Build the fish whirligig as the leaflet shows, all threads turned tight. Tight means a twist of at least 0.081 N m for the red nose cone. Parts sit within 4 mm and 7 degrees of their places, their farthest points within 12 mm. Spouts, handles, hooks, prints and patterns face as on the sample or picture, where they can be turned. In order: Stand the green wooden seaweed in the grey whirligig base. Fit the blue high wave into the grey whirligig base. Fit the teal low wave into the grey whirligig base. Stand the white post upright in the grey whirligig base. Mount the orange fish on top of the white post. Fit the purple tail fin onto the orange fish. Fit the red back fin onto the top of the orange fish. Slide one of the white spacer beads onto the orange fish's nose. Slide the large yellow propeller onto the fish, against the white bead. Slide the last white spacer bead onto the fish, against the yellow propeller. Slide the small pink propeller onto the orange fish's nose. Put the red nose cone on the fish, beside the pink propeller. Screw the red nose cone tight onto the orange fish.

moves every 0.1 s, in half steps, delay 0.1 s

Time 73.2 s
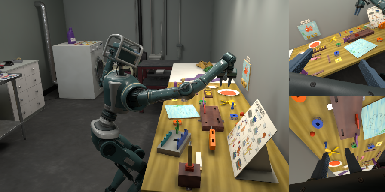C519 R621626636508586550402499517038e555620598 L481603765588528462453543423110e406657792

hold
hold
B500500496
B501499487
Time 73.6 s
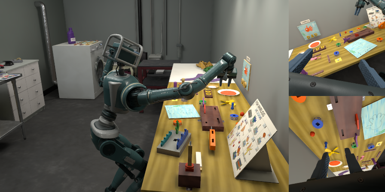C519 R620626635508586550402499518038e555620598 L481603765588528462453543423110e405657792

B502497476
B503495465
B504494455
B505494446
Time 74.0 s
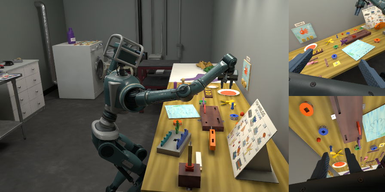C519 R618626620513586549403499526038e551620590 L490603761585528455447543427110e415657794

B505493439
B506492432
B506491427
B506490424
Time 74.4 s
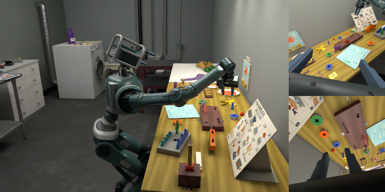C519 R609626585522586546410499544038e538620570 L511603748574528439433543439110e442657795

B506490423
B506491425
B506491427
B506492430
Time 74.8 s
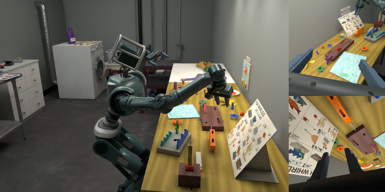C519 R590626547532586539423499564038e517620549 L532603728558528423421543457110e476657790

B506492436
B505493444
B504494452
B503495461
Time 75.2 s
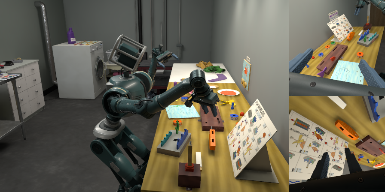C519 R568626520539586533437499577038e496620535 L546603709542528414414543472110e504657780

B502497472
B501498483
hold
hold
